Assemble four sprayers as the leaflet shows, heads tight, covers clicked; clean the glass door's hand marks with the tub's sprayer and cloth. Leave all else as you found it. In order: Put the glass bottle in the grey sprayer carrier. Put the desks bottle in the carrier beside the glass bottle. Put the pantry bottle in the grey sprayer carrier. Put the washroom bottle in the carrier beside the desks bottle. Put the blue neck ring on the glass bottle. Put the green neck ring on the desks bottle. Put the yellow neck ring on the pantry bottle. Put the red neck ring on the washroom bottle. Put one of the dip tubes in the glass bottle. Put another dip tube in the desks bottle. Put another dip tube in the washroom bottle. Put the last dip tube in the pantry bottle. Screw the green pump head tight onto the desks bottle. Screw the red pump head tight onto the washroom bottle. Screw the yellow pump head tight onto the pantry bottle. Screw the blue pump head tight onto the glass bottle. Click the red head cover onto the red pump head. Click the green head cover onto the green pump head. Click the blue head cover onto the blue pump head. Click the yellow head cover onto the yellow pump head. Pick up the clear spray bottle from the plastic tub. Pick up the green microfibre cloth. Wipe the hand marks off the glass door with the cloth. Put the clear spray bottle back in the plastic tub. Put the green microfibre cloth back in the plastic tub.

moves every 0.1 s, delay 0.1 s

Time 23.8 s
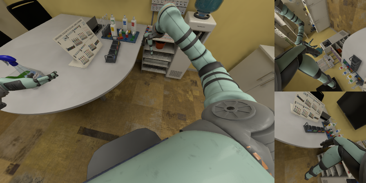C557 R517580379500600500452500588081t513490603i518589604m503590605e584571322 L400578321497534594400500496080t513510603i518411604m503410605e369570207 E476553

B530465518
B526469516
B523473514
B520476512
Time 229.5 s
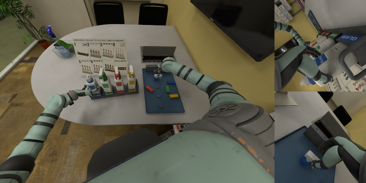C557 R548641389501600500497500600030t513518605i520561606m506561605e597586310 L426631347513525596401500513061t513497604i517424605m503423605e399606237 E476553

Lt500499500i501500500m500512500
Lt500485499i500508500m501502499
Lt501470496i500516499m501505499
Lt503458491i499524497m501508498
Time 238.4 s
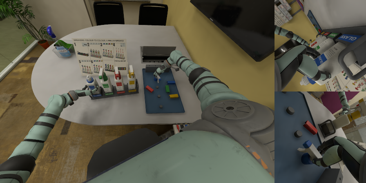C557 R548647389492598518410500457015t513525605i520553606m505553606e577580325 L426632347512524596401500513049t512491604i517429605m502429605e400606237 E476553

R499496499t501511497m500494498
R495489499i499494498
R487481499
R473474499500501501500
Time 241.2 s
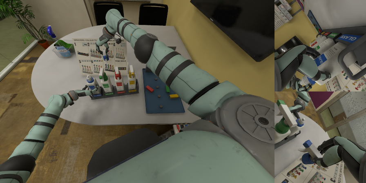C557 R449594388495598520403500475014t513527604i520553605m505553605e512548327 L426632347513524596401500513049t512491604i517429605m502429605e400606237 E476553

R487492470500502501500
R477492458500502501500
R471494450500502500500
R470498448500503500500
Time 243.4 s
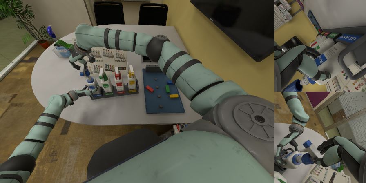C557 R427593350496598520402500482014t513527604i520553605m505553605e522551332 L426632347513524596401500513049t512491604i517429605m502429605e400606237 E476553

R501510500498499500500
R501513499
R501512499
R502510499
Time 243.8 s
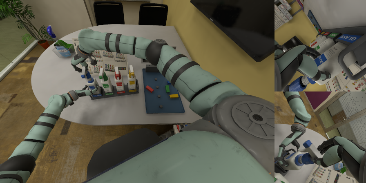C557 R426598349496598517402499481014t513527604i520553605m505553605e522554331 L426632347513524596401500513049t512491604i517429605m502429605e400606237 E476553

R501507499
R501505499500500501500
hold
hold
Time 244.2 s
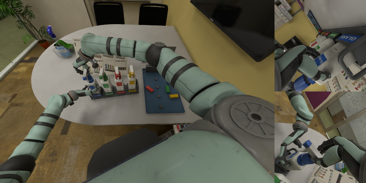C557 R427602349495598517402499481014t512527604i520553605m505553605e522557331 L426632347513524596401500513049t512491604i517429605m502429605e400606237 E476553

hold
Rt500507498i500496499m500496499
Rt500503500i500499500m500499500
Rt500499500i500501500m500501500
Rt500499500i500501500m500501500
Rt500498500i500502500m500502500
Rt500498500i500502500m500502500
Rt500494500i500506500m500505500 Lt507463489
Rt500488500i500511500m500510500
Rt500486500i500512500m500512500
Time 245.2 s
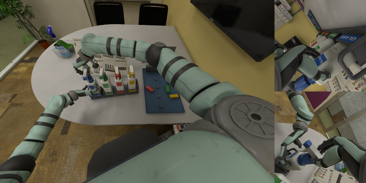C557 R427602349495598518402499481021t512524605i520557606m505557606e522557331 L426632347513524596401500513049t512491604i517429605m502429605e400606237 E476553

hold
hold
Rm500501499
hold
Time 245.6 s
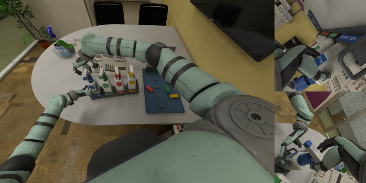C557 R427602349495598518402499481045t512511605i520568606m506568606e522557331 L426632347513524596401500513049t512491604i517429605m502429605e400606237 E476553

hold
hold
R502498497500499504500
R504497493499498509500
R508496488499497516500
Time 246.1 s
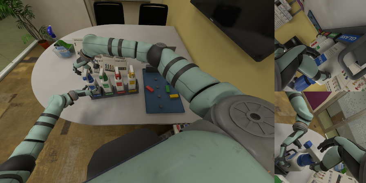C557 R427601349493598518402496480046t512510605i520569606m506568605e523558331 L426632347513524596401500513049t512491604i517429605m502429605e400606237 E476553

R510495484499495522500
R511495484499495523500
R507496485499496519500
R490497483500497511500
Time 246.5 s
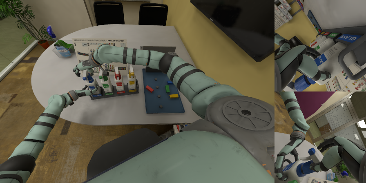C557 R429599342461591515410465474046t512510605i520569606m506568605e538568333 L426632347512524596401500513049t512491604i517429605m502429605e400606237 E476553

R472499483500499504500
R464499493
R464499507t501501500
R471499521
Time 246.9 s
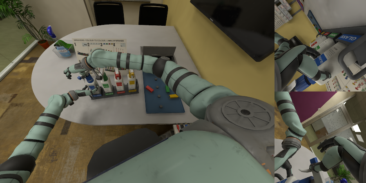C557 R417599338455588514413460472047t512509605i520569606m506568605e531572331 L426632347512524596401500513049t513491604i517429605m503429605e400606237 E476553

R481498531
R496499535
R510499535
R524499529
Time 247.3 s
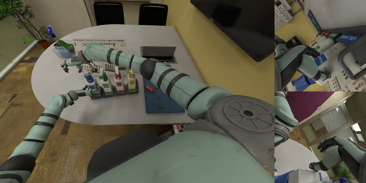C557 R411599352455588513413460472045t514511605i520569606m506568605e517570325 L426632347513524596401500513049t513491604i517429605m503429605e400606237 E476553

R533499520t498499499
R537498506e538507514
R537499491e545507513
R530500477t500498500e541506509
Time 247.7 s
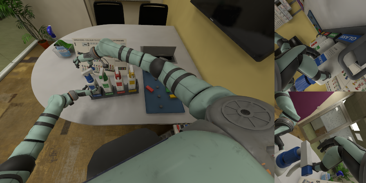C557 R423599358455588514413460473045t512511604i520569606m506568605e528572329 L426632347513524596401500513049t512491604i517429605m503429605e400606237 E476553

R520500467e531503505
R506500462e515500502
R492499462
R478499469t501500500
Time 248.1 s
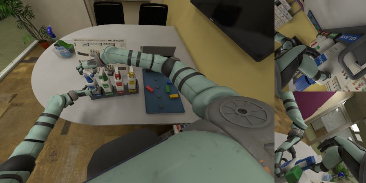C557 R431600346455588515413459473047t511509604i520569606m506568605e542573332 L426632347512524596401500513049t513491604i517429605m503429605e400606237 E476553

R468499479t502500500
R464499494
R465499508t502501501
R472498522
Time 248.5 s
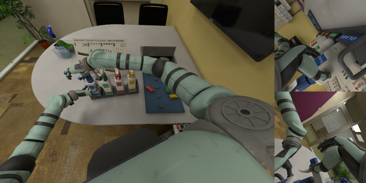C557 R419600338455588514413460473048t513508604i520569606m506568605e530572330 L426632347512524596401500513049t513491604i517429605m503429605e400606237 E476553

R482498532t500502501
R497499536t499502500
R511499536
R524499528t498500500
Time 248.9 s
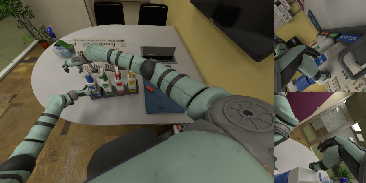C557 R411600352455588513413460472045t515511605i520569606m506568605e517571325 L426632347513524596401500513049t513491604i517429605m503429605e400606237 E476553

R534499518t498499500
R538499505
R537499490t499498499
R529499476e541505510
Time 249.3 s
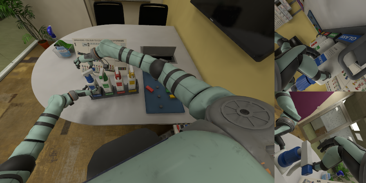C557 R425600358455588514413460473044t512512605i520569606m506568605e528573329 L426632347513524596401500513049t512491604i517429605m503429605e400606237 E476553

R519499466e531501507
R504500462e514500502
R491499463t501499500
R484499471
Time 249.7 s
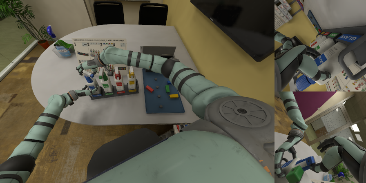C557 R430600344455588515413459473047t511509604i520569606m506568605e542574332 L426632347512524596401500513049t513491604i517429605m503429605e399606237 E476553

R482499481
R483499489t502502501
R485499494t503504501
R491499497t504507501
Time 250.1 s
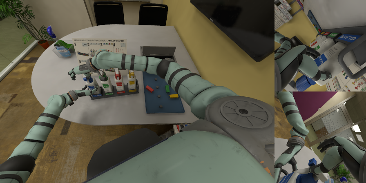C557 R423600337455588514413460473052t511504604i520569606m506568605e536574331 L425632347512524596401500513050t513492604i516430605m502430605e400606237 E476553

R499500500t504510501 Lt504461489i501523496m500508499
R514498505t503511500
R525496510t503511500
R519496508
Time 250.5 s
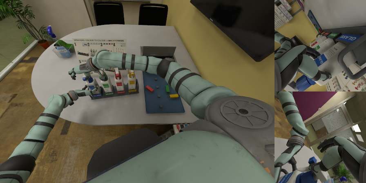C557 R426600338455588514413460473046t514510605i520569606m506568605e537574331 L426632347513524596401500513050t512492604i517429605m502430606e400606237 E476553

R508498503t499499500
Rt498497500
Rt498496500
hold
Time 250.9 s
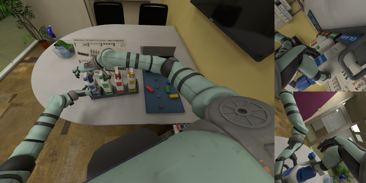C557 R429600340455588514413459473043t514513605i520569606m506568605e541574332 L426632347512524596401500513050t512492604i517429605m502429606e400606237 E476553

Li500524495m500510498
L501498499500500500500
hold
hold
R501498498
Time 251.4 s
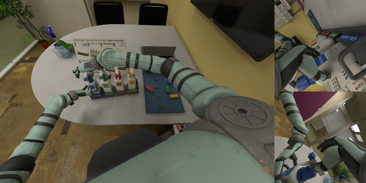C557 R429600340455588514413459473046t513510605i520569606m506568605e541574332 L426632347512524596401500513049t512492604i517429605m502430606e400606237 E476553

L501498499
hold
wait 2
R503491499 L500499499t503472495i500517498m500507499
R507482499500499500500t500503500i500497500m500497500 L500500499t501492500i500505500m500502500
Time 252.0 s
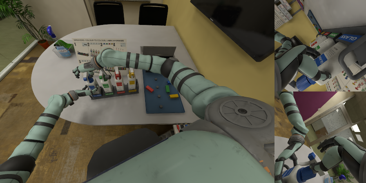C557 R429600340455588514413459473046t513510605i520569606m506568605e541574332 L426632347512524596401500513049t513492604i517429605m502430606e400606237 E476553

R518479497500498498500t500505500i500495500m500495500 Lt500501500i500499500m500499500
R532481496500496497500t500505500 Lt500501500i500499500m500499500
R546487494500494495500t500501500i500499500m499500500 Lt501501500i500499500m500498500
R557494493499493494500t500509498i499495499m500496499 L501498499t501501500i500499500m500498500
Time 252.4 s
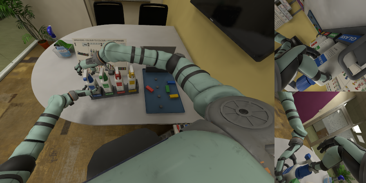C557 R437592339456589513413462470038t513514605i520565606m505564605e548569334 L426632347512524596401500513055t512495604i517427605m502427606e400606237 E476553

R562497492499493493500t500501500i500498500m500498500 L501497498t501505499i500495500m500495499
R562498492499493493500t501509498i499494499m500495499 L501497495t501510499i501489500m501489499
R561500493499492493500t502519495i499489498m500490498 L502498488t501510499
R559503495499492493500t500498500i500501500m500501500 L504497481t500505500m501494500
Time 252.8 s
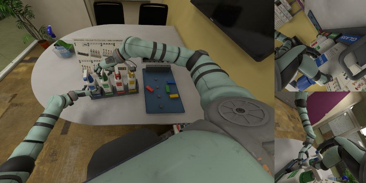C557 R463591336464593509413470461031t513518604i520562605m505562605e570564333 L426632346512525596401500513065t513500604i517421605m502422605e399606236 E476553

R554513500499492492500t499493502m500503501 L505495473t500501501i500501500m501500500
R548523507500492492500 L505492467t500498501i500503500
R542534514500493493500 L502483468500500500500
R538542519499493493500t500498500 L498471472e478485474
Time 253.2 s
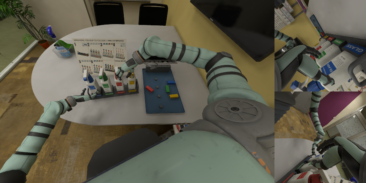C557 R487597337473596505415479451031t513518604i520562605m505561605e587563327 L428630335512525596401500512075t513505604i518417605m503417605e396608225 E476553

R536545521499492492500 L492458480499499500500
R536545521500492492500 L487450488498498500500
R536546521500493493500 L483445494498498499500
R537546520500493493500 L479443496499497499500e474461498
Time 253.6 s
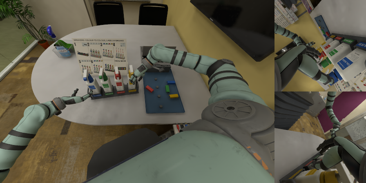C557 R504616346482598502420486442033t512517604i520563605m505562605e591568324 L424613326509527596400499510073t513503604i518418605m503418605e385597215 E476553

R537546520501493492500 L475444496498496500500
R536545520501493492500 L472448496497496500500
R535543519501493493500 L469456496497495500500
R532540518501494493500 L469464496498495500500
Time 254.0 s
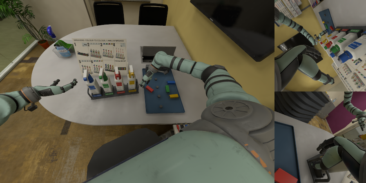C557 R520637355492600500426494434033t512516604i520563605m505562605e588575323 L413590324504531595400500504073t513503604i518418605m503418605e374579213 E476553

R524530513501496495500 L475475497498496500500
R516519507501497496500 L483486497498497500500
R508509503 L491493498
hold
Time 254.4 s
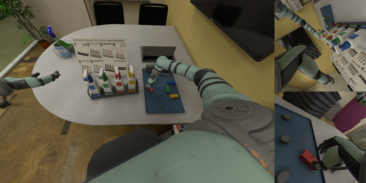C557 R531651361499600500430499428033t513516604i520563605m505562605e582581323 L402579323498535594400500498073t513503604i518418605m503418605e371570211 E476553

hold
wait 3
R500499499
hold
hold
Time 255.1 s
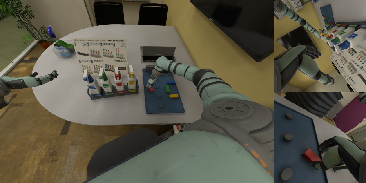C557 R532652362500600500430500428033t513516604i520563605m505562605e581581323 L401578323497535594400500497073t513503604i518418605m503418605e371570211 E476553

R500504499
R500510499
R501512499
R501511499t500503500i500498500m500498500e492504501
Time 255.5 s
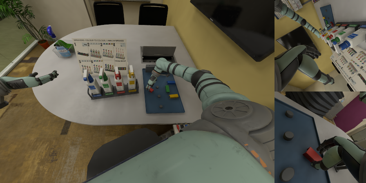C557 R532655362500600500430500428033t513516604i520563605m505562605e580582323 L401578323497535594400500497073t513503604i518418605m503418605e371570211 E476553

R500506499t500509500i500492500m500492500e494501502
Rt500511500i500488500m500489500
Rt500503500i500499500m500499500
Rt501509498i499498499m500497499
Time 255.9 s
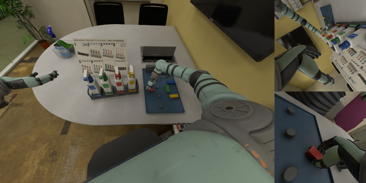C557 R532658362500600500430500428022t512522605i520556606m505556606e578583323 L401578323497535594400500497073t513503604i518418605m503418605e371570211 E476553

Rt502517495i499496498m500495497
R500497499t502518494i499492498m500492497
R499489499t502518494i499490497m500490496
R498477499500501500500
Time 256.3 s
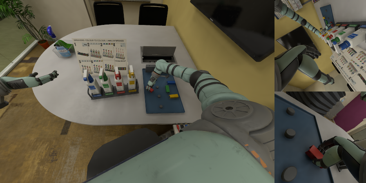C557 R532657362500600500430500428020t513524604i520557605m506557605e579583323 L401578323497535594400500497073t513503604i518418605m503418605e371570211 E476553

R492461498500504500500
R485448498500506500500
R479442497499509501500
R474440497499511501500
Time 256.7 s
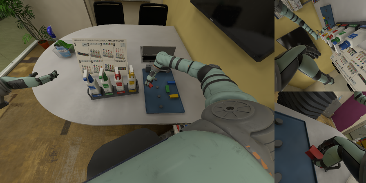C557 R527639361501600501425501433020t513524604i520557605m506557605e585575324 L401578323497535594400500497073t513503604i518418605m503418605e371570211 E476553

R471439497499511500500
R471438497499511500500e498470509
R472438497500512501500e497470508
R471439497500512501500e493473508
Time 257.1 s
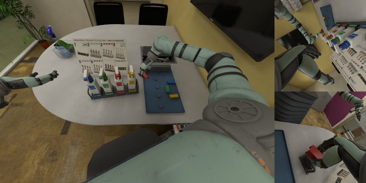C557 R514612360501600501415501447020t513524604i520557605m506557605e587562327 L401578323497535594400500497073t513503604i518418605m503418605e371570211 E476553

R469445496499512501500e488475509
R465455496499511501500
R456474496500511501500
R448492495500512500500
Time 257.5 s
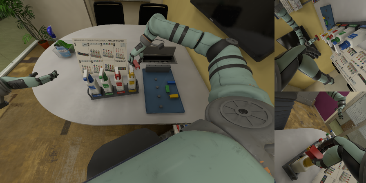C557 R499590359500600500407500464020t513524604i520557605m506557605e582551331 L401578323497535594400500497073t513503604i518418605m503418605e371570211 E476553

R445505495500511500500
R448513495500509501500
R463513496501507501500
R480509497501504501500
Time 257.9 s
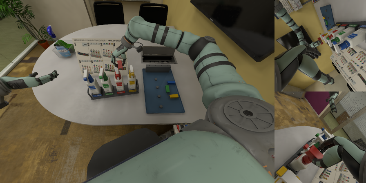C557 R476593357501600499402501478020t513524604i520557605m506557605e566552336 L401578323497535594400500497073t513503604i518418605m503418605e371570211 E476553

R493505498
R499502498
hold
hold
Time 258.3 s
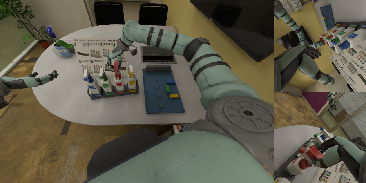C557 R472595357500600500402500481020t513524604i520557605m506557605e562554337 L401578323497535594400500497073t513503604i518418605m503418605e371570211 E476553

hold
hold
R501501499501499501500
R501504499502498502500
R501507499
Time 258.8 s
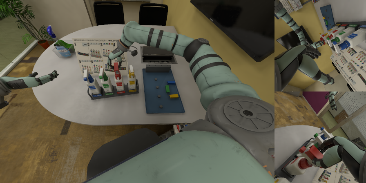C557 R472596357499600501402500479020t513524604i520557605m506557605e562555337 L401578323497535594400500497073t513503604i518418605m503418605e371570211 E476553

R501509500
R501509500
R501509499
R501509499
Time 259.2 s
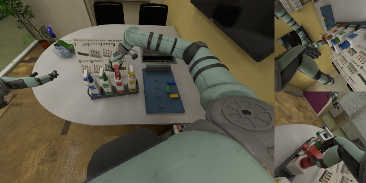C557 R472601357499600502402499479020t513524604i520557605m506557605e562557336 L401578323497535594400500497073t513503604i518418605m503418605e371570211 E476553

R501509499
R502511499
R502513500
hold
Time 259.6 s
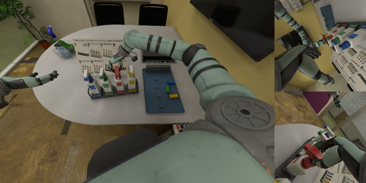C557 R472604357498600502402499479020t513524604i520556605m506556604e562559337 L401578323497534594400500497073t513503604i518418605m503418605e371570212 E476553

R501504501
R502495500
R502489499t501514496i499494499m499494498
R501489499t500505499i500498500m500498500
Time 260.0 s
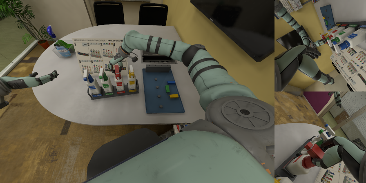C557 R472604357499600502402499479020t513524604i520556605m506556604e562560336 L401578323497535594400500497073t513503604i518418605m503418605e371570211 E476553

Rt500499500i500500499m500500499
Rt500499500i500501500m500501500
Rt500499500i500502500m500502500
R501498499t500498500i500502500m500502500
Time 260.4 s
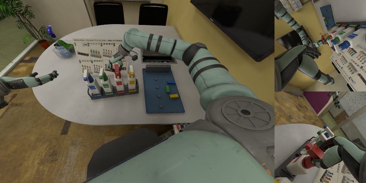C557 R472602357499600502402499479024t513521604i520558605m506558605e562559336 L401578323497535594400500497073t513503604i518418605m503418605e371570211 E476553

Rt500497500i500503500m500503500
hold
Rt500497500
Rt500497500m500501500
hold
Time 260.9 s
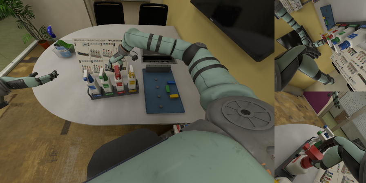C557 R472602357499600502402499479030t513518604i520561605m506561605e562558336 L401578323497535594400500497073t513503604i518418605m503418605e371570211 E476553

Ri500501500m499501500
hold
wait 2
R502490499
R505480499
